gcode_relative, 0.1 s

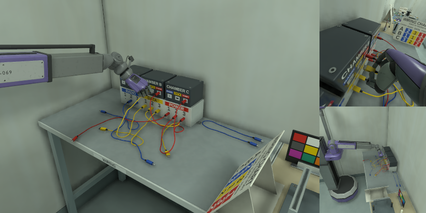R 844 27 888, 41 11 -91, 14 -99 -5, 0, tips 18 34 105, 19 60 104, 7 32 72, -8 29 65, -17 30 58. Base. Camera 71 -849 1423, 62 63 -46, 70 -71 -2

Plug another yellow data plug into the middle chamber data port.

G91 G1 X-0.1 Y0.1 Z-0.6 A0.0 B0.0 C0.0 S0.6
